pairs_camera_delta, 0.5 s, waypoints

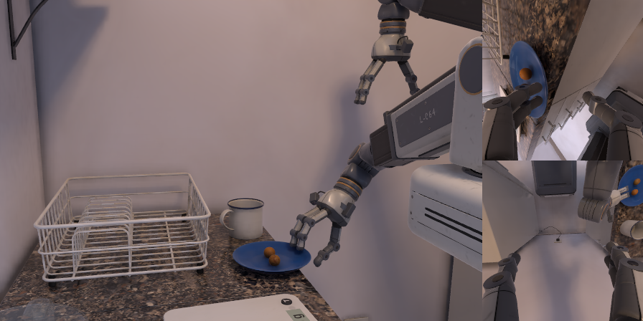R 355 -151 1083, 0 98 18, -98 4 -21, 126, tips 0 -75 146, 12 74 147, -12 74 147. L 147 195 970, -56 80 -22, 62 58 52, 61, tips 0 40 146, 12 -39 147, -12 -39 147. Camera 372, 0 -98 -18

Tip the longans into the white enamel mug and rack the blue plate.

R: position x=+0 y=+0 z=+0 | L: position x=-5 y=-1 z=-4 rotation rx=-2.8 ry=-0.8 rz=+4.4 grip=-11 thumb thumb_x=+0 thumb_y=-5 thumb_z=+0 index index_x=+0 index_y=+5 index_z=+0 middle middle_x=+0 middle_y=+5 middle_z=+0
